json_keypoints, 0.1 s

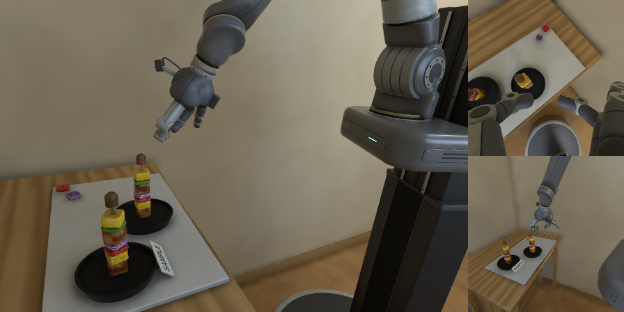R 618 -45 229, 43 -20 -88, -34 -94 5, 41, tips 0 -33 157, 30 119 162, 0 31 160, -30 122 160. Base. Camera 548 671 443, -13 -93 -35, -99 11 7
{"arm": {"points": [566.2, -20.8, 334.3, 628.1, -16.1, 227.1, 607.4, -73.5, 230.1], "thumb": [0.0, -33.3, 157.3], "index": [30.3, 119.3, 161.8], "middle": [0.0, 31.1, 160.3], "ring": [-30.3, 121.8, 159.7]}, "base": [0.0, 0.0, 0.000]}

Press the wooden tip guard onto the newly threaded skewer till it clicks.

{"arm": {"points": [545.5, -29.1, 333.0, 613.6, -27.5, 229.6, 592.9, -84.6, 233.0], "thumb": [0.0, -33.5, 158.0], "index": [30.3, 124.1, 157.5], "middle": [0.0, 30.9, 160.4], "ring": [-30.3, 124.5, 157.6]}, "base": [0.2, 0.0, 0.000]}
